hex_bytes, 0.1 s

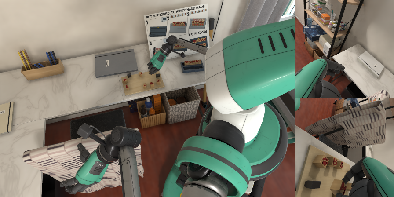R -26 907 848, -54 82 18, -32 0 -95, 10, tips 15 28 124, 15 62 125, 7 44 68, -9 40 60, -21 39 54. L -260 603 189, -72 60 36, 28 -22 93, 96, tips 15 12 123, 21 -106 124, 4 -106 125, -13 -107 122, -28 -104 102. Base. Camera 981, -4 81 58, 100 5 0

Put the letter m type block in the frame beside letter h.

81A79C7D08CF811935FFF8008008008008008008018017EE800800800800800800800800800800800800000800800800800800800800800800800800800800800800800800800
